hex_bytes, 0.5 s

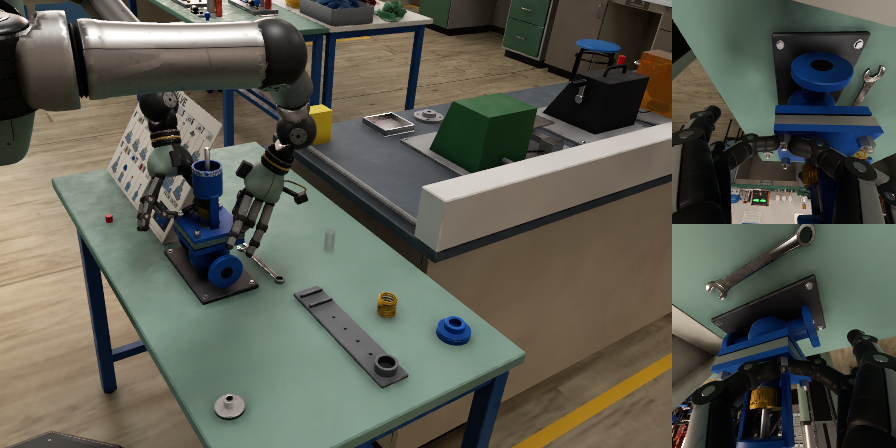R -154 655 1095, -48 87 -12, 24 0 -97, 8, tips 0 -14 129, 23 78 145, 0 12 131, -23 86 142. L -270 656 1117, 24 86 -44, 88 0 48, 7, tips 0 14 128, 23 -77 145, 0 -12 131, -23 -78 146. Base. Camera 778, 4 50 86, 100 -7 0

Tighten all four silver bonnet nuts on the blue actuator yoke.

80B8077DB7FE8047E8FFF8007508AE8008008008008EE93D8007F28068097FD7EC8057FB7EFFFF8008B88A280080080080071994E800800800800800800
